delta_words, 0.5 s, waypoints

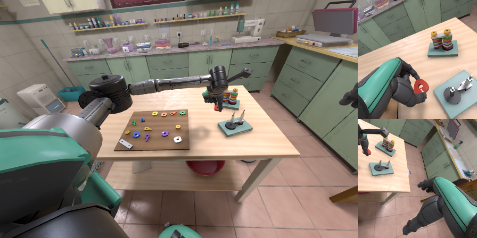R 289 148 148, 0 100 0, 56 0 83, 96, tips 15 -12 123, 21 106 124, 4 106 125, -13 107 122, -28 104 102. L 163 348 482, 26 97 3, 15 0 -99, 22, tips 15 -19 125, 15 -68 125, 7 -44 65, -10 -42 59, -21 -40 53. Base. Head 34 34. Camera 1292, -5 65 75, 100 8 0

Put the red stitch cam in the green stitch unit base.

R right 0 tipaway 0t500500500 L right 74 down 2 near 21 ccw 7 close 15t501492499i500507499m500500501r500500500l501500500 B500500500
